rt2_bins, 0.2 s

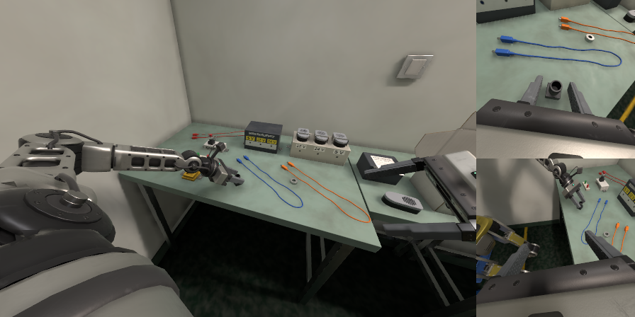R 424 -33 1037, -20 79 -58, 93 34 14, 110. L 487 349 836, 71 -36 -61, -45 -89 0, 50. Base. Camera 110 54 1263, 65 50 -58, 61 -79 0

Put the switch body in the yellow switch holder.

0 128 128 128 128 128 128 0 128 128 128 128 128 128 220 128 128 128
